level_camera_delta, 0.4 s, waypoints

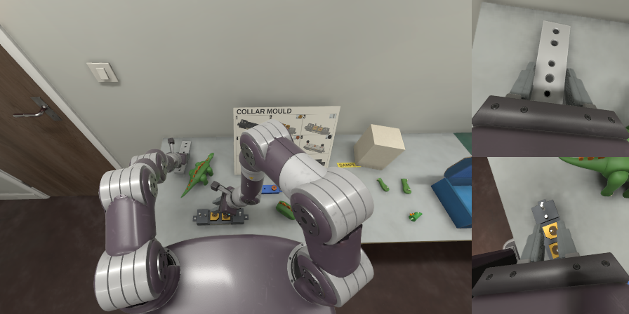R -79 787 300, -58 81 9, 16 0 99, 24. L -279 890 624, 4 72 70, 100 0 -6, 50. Base. Camera 915, 0 82 57, 100 0 0

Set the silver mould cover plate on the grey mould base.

R640478515500536503500 L502369500500500500490 B500500500
